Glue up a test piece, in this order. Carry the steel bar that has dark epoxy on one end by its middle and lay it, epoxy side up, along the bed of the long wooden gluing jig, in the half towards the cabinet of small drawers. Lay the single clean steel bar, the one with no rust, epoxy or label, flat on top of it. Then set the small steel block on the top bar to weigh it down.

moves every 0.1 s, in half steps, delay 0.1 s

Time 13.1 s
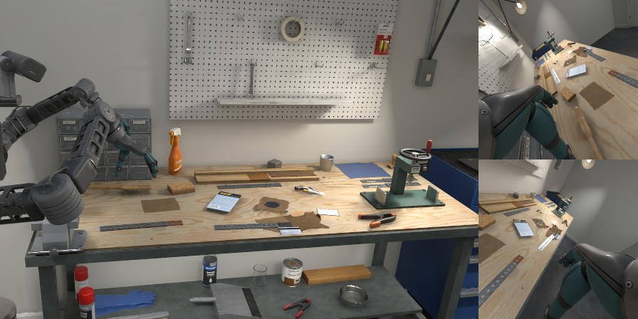C520 R428648611499600500597501525096t515488623i521606624m504606625r487607622e400629519 L383653717500600500403500474096t515512623i521394624m504394625r487393622e283648736

hold
R500498500 L500498500
R500490500e500490500 L500490500e500490500
R500478500e500478500 L500478500e500478500
R500468500e500468500 L500468500e498466500
R500462500e500462500 L500462500e502462500
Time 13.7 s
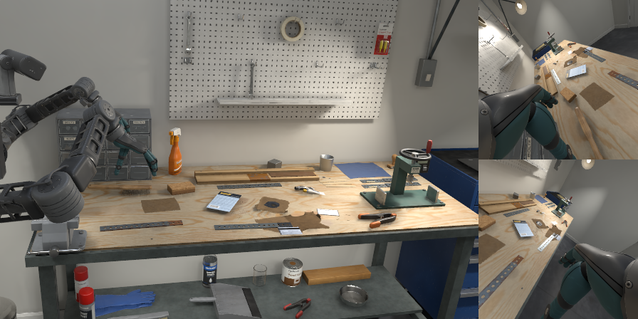C520 R428645611499600500597501525096t515488623i521606624m504606625r487607622e400627519 L383650717501600500403500474096t515512623i521394624m504394625r487393622e283646736

R500452500e500456502 L500452500e506462501
R500448500e500452502 L502448500e510462501
R500450500e500452502 L500450500e504458501
R500452500e500454500 L500452500e502456500
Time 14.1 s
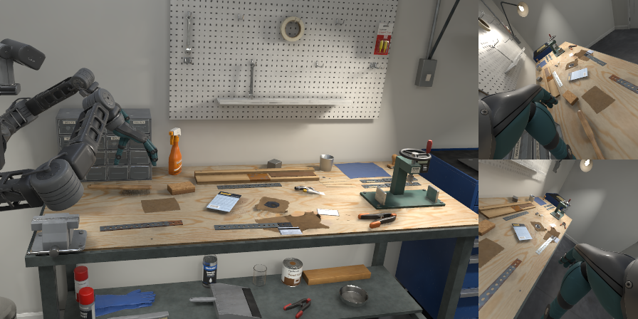C520 R428636611499600500597501525096t515488623i521606624m504606625r487607622e400618519 L383641717501600500403500474096t515512623i521394624m504394625r487393622e285638736

R500454500e500454500 L500456500e500454500
R500454500e500454500 L500456500e500454500
R500456500e500454500 L500456500e498454500
R500456500e500454500 L500454500e500454500
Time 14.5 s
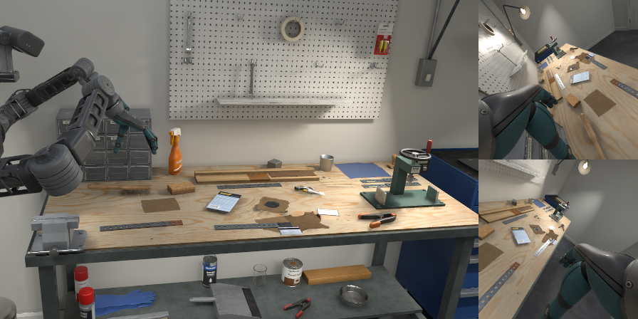C520 R428626611499600500597501525096t515488623i521606624m504606625r487607622e400608519 L383631717500600500403500474096t515512623i521394624m504394625r487393622e285629736

R500454500e500454500 L500452500e500452500
R500452500e500454500 L500452500e500452500
R500456500e500456500 L500458500e498452500
R500458500e500456500 L500458500e500456500
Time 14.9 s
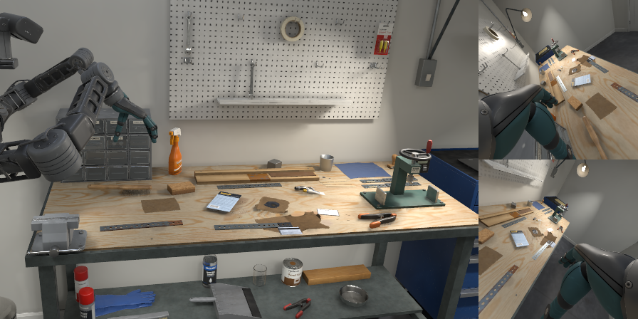C520 R428617611499600500597501525096t515488623i521606624m504606625r487607622e400599519 L383622717500600500403500474096t515512623i521394624m504394625r487393622e285619736

R500458500e500456500 L500456500e500456500
R500456500e500456500 L500454500e500456500
R500456500e500456500 L500458500e498456500
R500456500e500456500 L500456500e500456500
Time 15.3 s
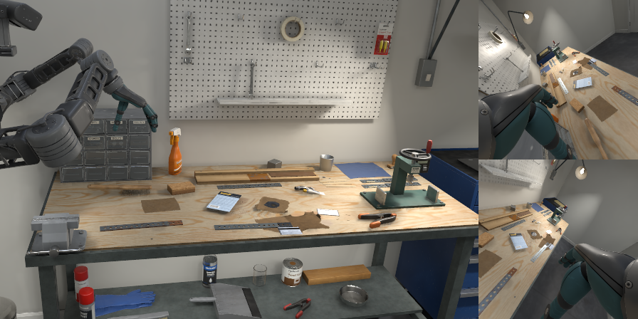C520 R428608611499600500597501525096t515488623i521606624m504606625r487607622e400590519 L383613717500600500403500474096t515512623i521394624m504394625r487393622e285610736

R500456500e500456500 L500456500e498454500
R500456500e500456500 L500456500e500456500
R500456500e500456500 L500456500e500456500
R500458500e500456500 L500458500e498454500
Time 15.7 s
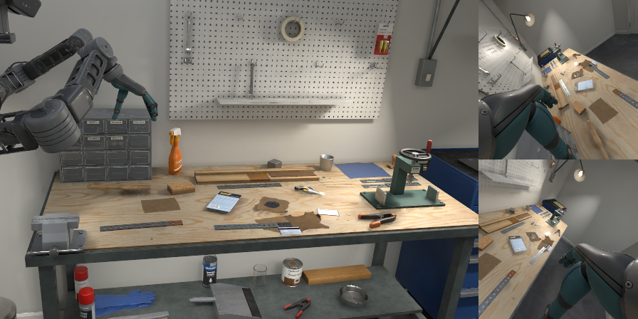C520 R428599611499600500597501525096t515488623i521606624m504606625r487607622e400581519 L383604717500600500403500474096t515512623i521394624m504394625r487393622e285601736

R500464500e500460498 L500464500e494452499
R500474500e500466498 L500472500e490456499
R500484500e501480496 L500484500e492472499
Le498490500
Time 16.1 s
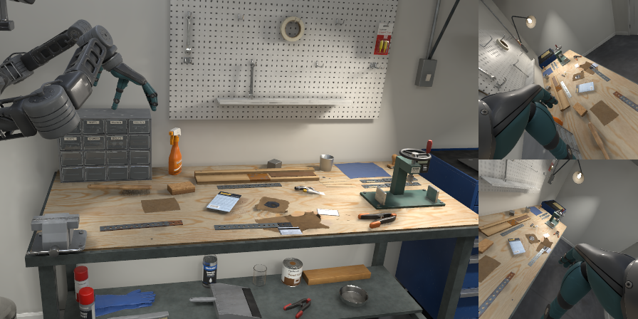C520 R428591611499600500597501525096t515488623i521606624m504606625r487607622e400572519 L383596717500600500403500474096t515512623i521394624m504394625r487393622e284591736

R500498500
L500498500
hold
hold
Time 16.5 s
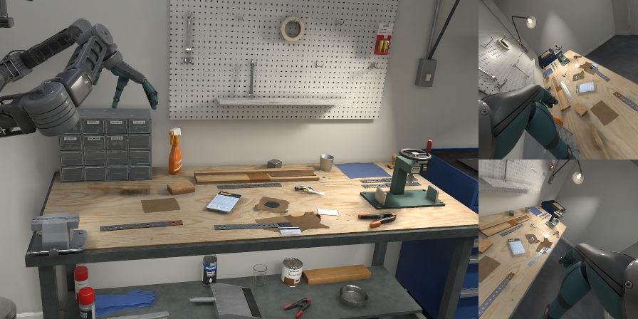C520 R428590611499600500597501525096t515488623i521606624m504606625r487607622e400571519 L383595717500600500403500474096t515512623i521394624m504394625r487393622e283590736

hold
Ri499500500m500490500r500497501
Ri497500500m500466493r500476499
Ri495500500m501445471r501442481
Ri495500500m502450457r502440455
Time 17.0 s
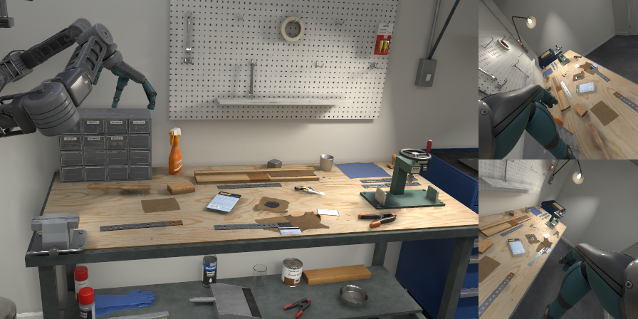C520 R428590611499600500597501525091t515488623i519606624m504583622r487591622e400571519 L383595717500600500403500474096t515512623i521394624m504394625r487393622e283590736

Rm501472461r503461449
Rm501492479
Rm501497492
Rm501500495r500500495
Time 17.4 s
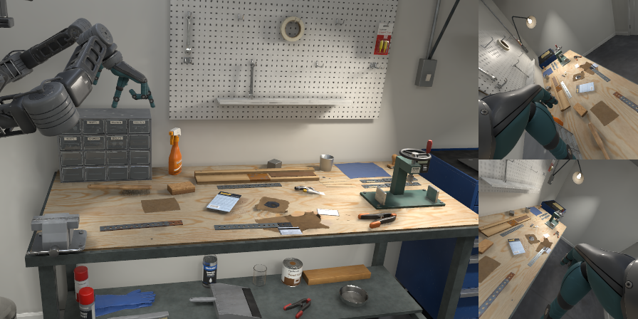C520 R428590611499600500597501525072t515488623i515605624m506544579r490540570e400571519 L383595717500600500403500474096t515512623i521394624m504394625r487393622e283590736

Rt500502501i500496501m500500496r500501496
R495508493500506500500t500512502i500483499 L500500498
R488520484500516500500t500512501i500483497 L501500494500502500500
R476540468500528500500t500513500i500486492 L502500488500504500500
